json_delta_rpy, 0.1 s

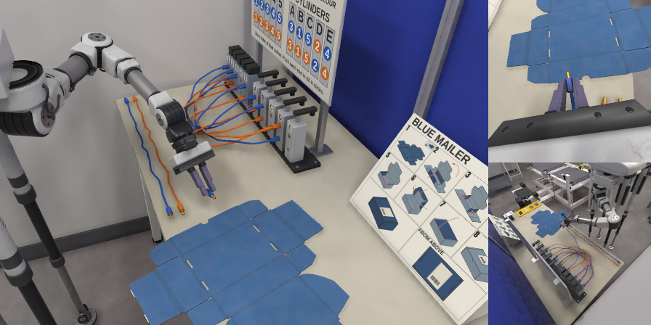R 632 -155 76, 24 -65 -72, -94 -35 0, 14. Base. Camera 447 -968 847, 26 73 -63, 94 -33 0

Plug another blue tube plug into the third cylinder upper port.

{"arm": {"position": {"x": 6.6, "y": 7.9, "z": 18.6}, "rotation": {"roll": 0.2, "pitch": 0.0, "yaw": 2.9}, "grip": 0.00}}
